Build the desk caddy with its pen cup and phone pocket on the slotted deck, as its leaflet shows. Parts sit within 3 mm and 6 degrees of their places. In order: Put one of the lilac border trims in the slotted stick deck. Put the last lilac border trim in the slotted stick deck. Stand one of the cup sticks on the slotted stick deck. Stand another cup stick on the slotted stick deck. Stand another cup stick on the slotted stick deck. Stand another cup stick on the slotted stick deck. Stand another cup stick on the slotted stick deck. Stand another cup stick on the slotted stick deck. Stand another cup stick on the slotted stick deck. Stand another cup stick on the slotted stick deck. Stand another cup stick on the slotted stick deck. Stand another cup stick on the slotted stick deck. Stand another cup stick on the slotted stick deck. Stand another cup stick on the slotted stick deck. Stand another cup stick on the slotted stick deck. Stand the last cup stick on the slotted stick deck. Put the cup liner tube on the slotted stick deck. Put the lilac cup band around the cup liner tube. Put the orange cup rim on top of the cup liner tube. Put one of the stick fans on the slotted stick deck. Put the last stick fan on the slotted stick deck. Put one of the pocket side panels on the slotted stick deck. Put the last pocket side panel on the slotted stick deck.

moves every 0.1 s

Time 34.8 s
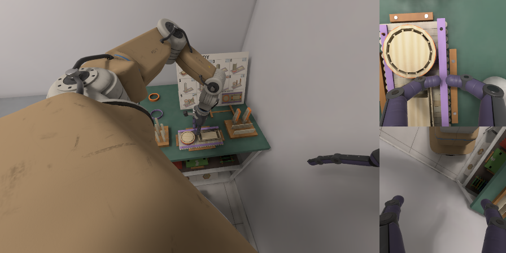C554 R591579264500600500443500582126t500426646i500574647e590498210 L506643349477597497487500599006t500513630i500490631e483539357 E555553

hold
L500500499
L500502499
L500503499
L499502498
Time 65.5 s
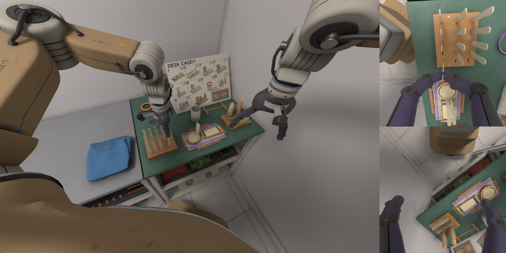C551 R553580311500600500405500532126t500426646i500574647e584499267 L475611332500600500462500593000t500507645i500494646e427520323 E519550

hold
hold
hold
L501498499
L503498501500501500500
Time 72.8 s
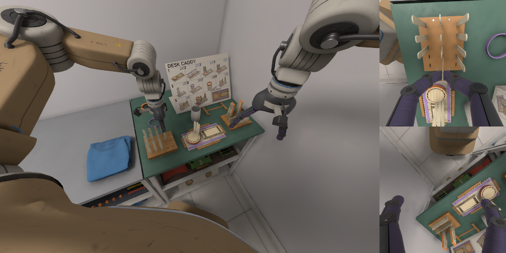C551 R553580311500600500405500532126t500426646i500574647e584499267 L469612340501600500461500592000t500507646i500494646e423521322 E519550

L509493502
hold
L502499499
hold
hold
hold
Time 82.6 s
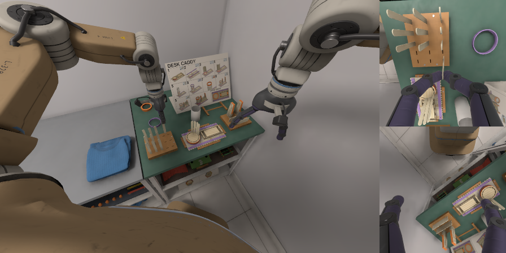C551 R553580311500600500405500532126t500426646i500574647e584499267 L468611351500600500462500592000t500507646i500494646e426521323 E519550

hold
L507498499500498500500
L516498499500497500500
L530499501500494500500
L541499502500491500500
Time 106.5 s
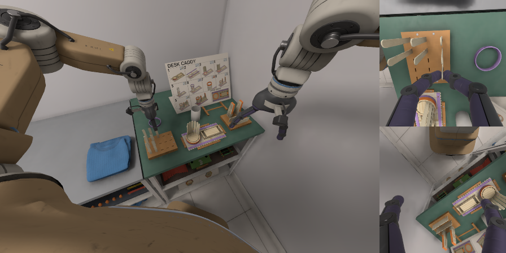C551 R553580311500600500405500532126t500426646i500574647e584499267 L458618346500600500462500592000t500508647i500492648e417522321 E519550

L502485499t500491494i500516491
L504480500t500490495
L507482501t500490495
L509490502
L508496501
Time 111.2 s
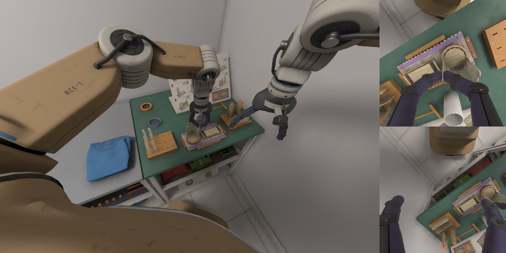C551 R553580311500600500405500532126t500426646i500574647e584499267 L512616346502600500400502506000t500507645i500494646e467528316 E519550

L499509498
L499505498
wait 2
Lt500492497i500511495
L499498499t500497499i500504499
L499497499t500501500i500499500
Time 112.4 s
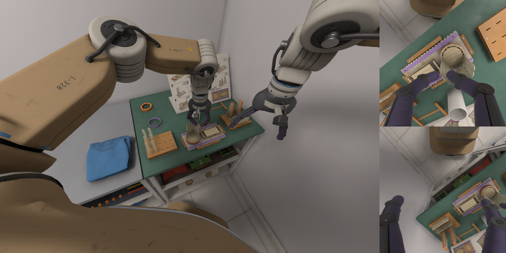C551 R553580311500600500405500532126t500426646i500574647e583499267 L510610346502600500402502522012t500515645i500486646e465525317 E519550

L468479486500524501500i500499500
L457492482500525501500t500500501
L451498480500525501500e450487509
L449499479499525501500e451488505
L451499479499524501500e455490501
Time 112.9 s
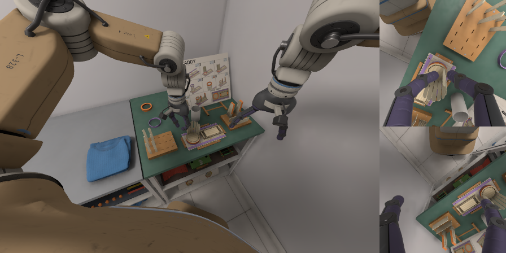C551 R553580311500600500405500532126t500426646i500574647e584499267 L487607336501600500422501563013t500515646i500486646e441515321 E519550

L451499479500524501500e456492498
L452499479500524501500
L453500480499524501500
L456505481499523501500
L462511483500519501500
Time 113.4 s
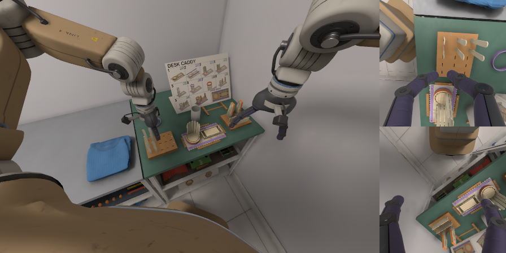C551 R553580311500600500405500532126t500426646i500574647e584499267 L463609327501600500456500590013t500515646i500486646e417513319 E519550

L477519490500511501500
L492523495
L500519498
L501511499500500501500
L500504499
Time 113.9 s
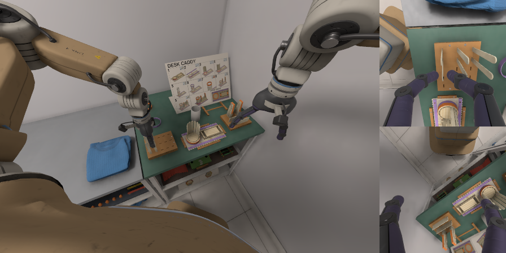C551 R553580311500600500405500532126t500426646i500574647e584499267 L458618325500600500462500592013t500515646i500486646e413519320 E519550

L500500498
hold
hold
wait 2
L502498499
L503498499
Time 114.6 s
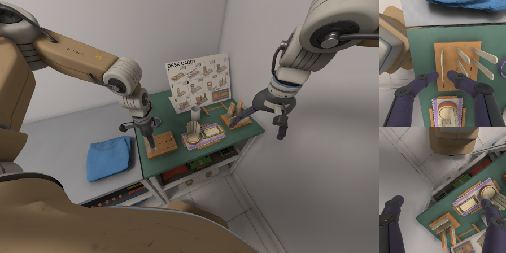C551 R553580311500600500405500532126t500426646i500574647e584499267 L459618325500600500462500592013t500515646i500486646e414519320 E519550

hold
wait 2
Lt500494500i500504501
hold
Lt500494500i500505500
Lt500494500i500506500
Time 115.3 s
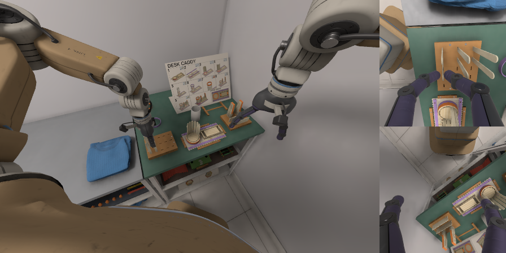C551 R553580311500600500405500532126t500426646i500574647e584499267 L459618325500600500462500592004t500510646i500489647e414519320 E519550

L501496499t500495500i500506500
L501491499i500506500e501494499
L501486499t500496498i500506497e501489497
L504481500t500492495i500512493
L506481501t500489493i500516490
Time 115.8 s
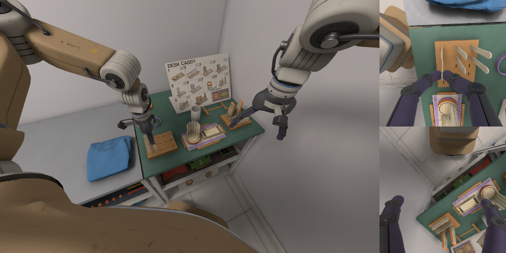C551 R553580311500600500405500532126t500426646i500574647e584499267 L460613326500600500462500592000t500506646i500492647e414515319 E519550

L508488502
L508495502t500489495i500516492
L505498500
L502499499
hold
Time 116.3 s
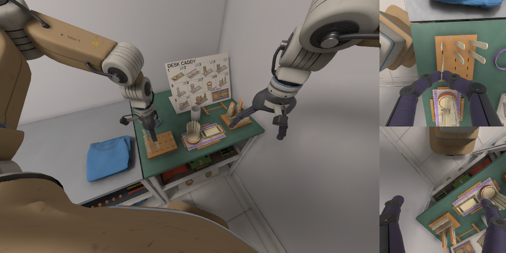C551 R553580311500600500405500532126t500426646i500574647e584499267 L462610327500600500462500592000t500506646i500492646e416514319 E519550

hold
L506498500500498500500
L514498503500495500500
L526499508500489500500
L536499511500485499500
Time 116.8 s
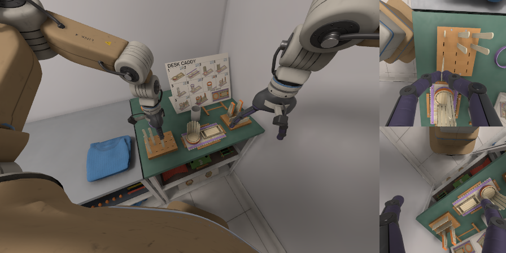C551 R553580311500600500405500532126t500426646i500574647e584499267 L470610330500600499451501587000t500506646i500492646e422514320 E519550

L543498513499482499500
L546498514499481499500
L548499515500480499500
L547498514500480499500
L546498514500480498500
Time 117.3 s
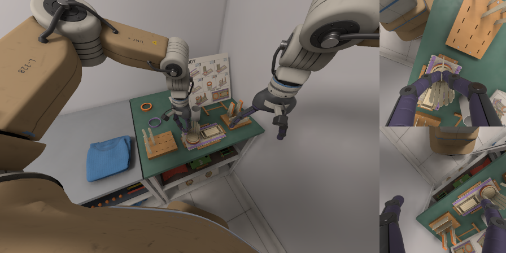C551 R553580311500600500405500532126t500426646i500574647e584499267 L495610338502600497424503564000t500506646i500492646e444518322 E519550

L545499514500481498500
L539500513501486499500
L531501510501491499500
L517503505501495499500
L507503502
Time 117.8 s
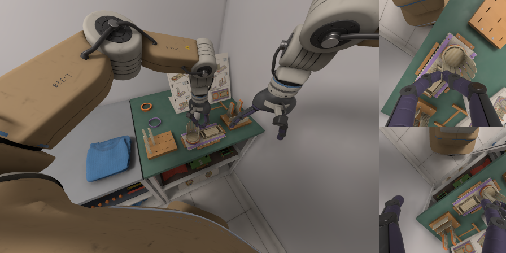C551 R553580311500600500405500532126t500426646i500574647e583499267 L511612343503600497412504548000t500506646i500492646e463524318 E519550

hold
L499500499
hold
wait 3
L498499498
L497499498
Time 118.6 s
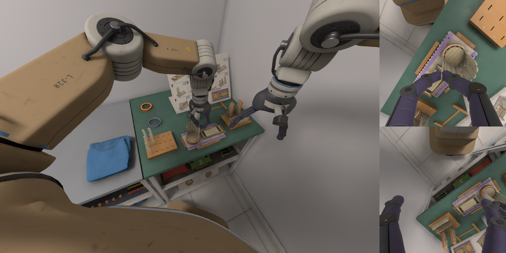C551 R553580311500600500405500532126t500426646i500574647e584499267 L511612343504600498413504548000t500506646i500492646e464524318 E519550

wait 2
L499498498
hold
L499499498
L499500498
L499501498
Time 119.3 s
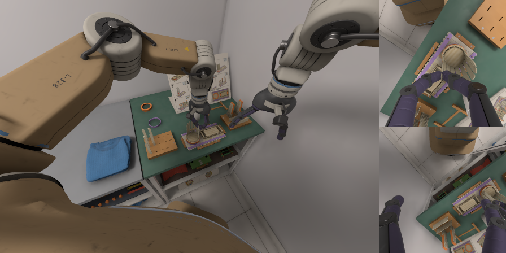C551 R553580311500600500405500532126t500426646i500574647e584499267 L511612343504600498413504548000t500506646i500492646e463524318 E519550

L499502499
L499505499
L500507498
L500509498
L499510499
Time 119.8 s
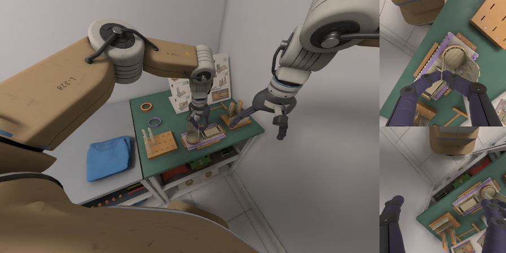C551 R553580311500600500405500532126t500426646i500574647e584499267 L511616343504600498413504548000t500506646i500492646e464527318 E519550

L499508499
hold
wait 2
Lt500492497i500513495
L499498498t500497499i500504498
L499497498t500501500i500499500e503496498
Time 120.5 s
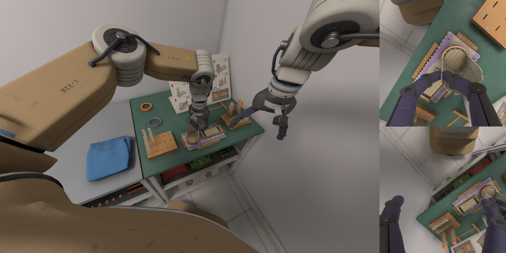C551 R553580311500600500405500532126t500426646i500574647e584499267 L511618343504600498413504548000t500506646i500492647e464528318 E519550

L499496499t500503500i500497500e503496498
L499491499500502500500t500505500i500496500
L498484498500504500500t500509500i500493500
L492475497501509501500t500507500i500496500
L483470496501513501500t500504500
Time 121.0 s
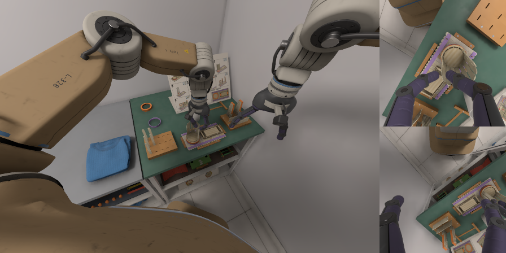C551 R553580311500600500405500532126t500426646i500574647e584499267 L509612343503600498416504554012t500514646i500486647e462522318 E519550

L468479493500515501500
L455491491500515501500
L448497491500515501500
L448499491500515501500
L448499490500515501500e455492501
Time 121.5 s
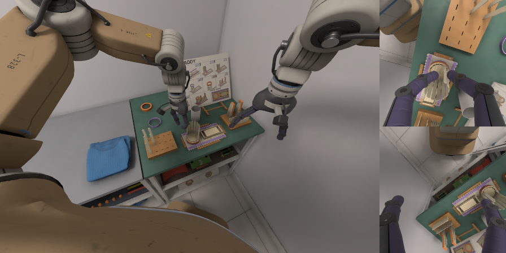C551 R553580311500600500405500532126t500426646i500574647e584499267 L487607340502600499434502575013t500515646i500485647e439514321 E519550

L450499490500514501500e458492497
L449499490500514501500
L451500491500514501500
L456505492500513501500e462508495
L463511493500511501500e470516497
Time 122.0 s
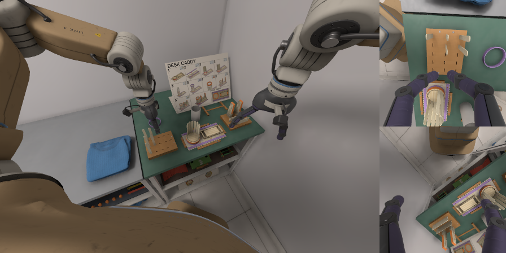C551 R553580311500600500405500532126t500426646i500574647e584499267 L461608335501600500456501590013t500515646i500485647e415513318 E519550

L478518495500507501500
L492523497
L500518499
L501511499
L501504498
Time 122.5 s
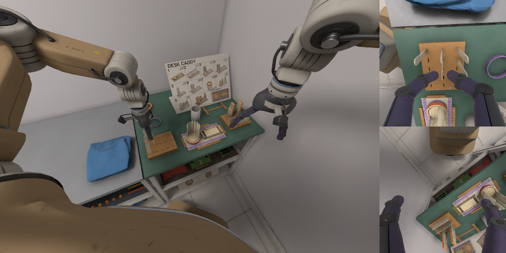C551 R553580311500600500405500532126t500426646i500574647e584499267 L455618335500600500462501592013t500515646i500485647e411520319 E519550

L500500498
hold
hold
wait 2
L502498499
hold
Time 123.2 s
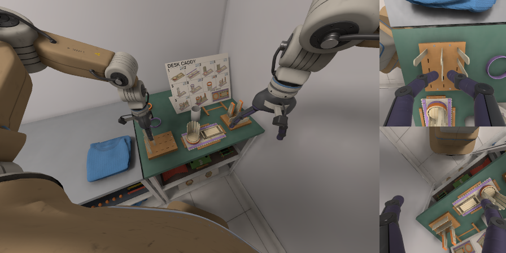C551 R553580311500600500405500532126t500426646i500574647e584499267 L455618335500600500462500592013t500515646i500485647e411521319 E519550

hold
L501499498
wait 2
Lt500495500i500505500
hold
Lt500495500i500505500
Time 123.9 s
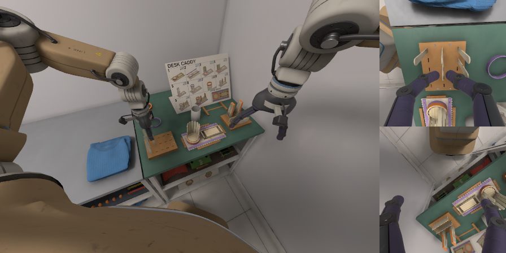C551 R553580311500600500405500532126t500426646i500574647e584499267 L455618334500600500462500592007t500512646i500488647e411521320 E519550

Lt500495500i500506500
Lt500495500i500505500
Lt500495500i500505500
L500495499t500497498i500506497
L500490499t500493496i500512494
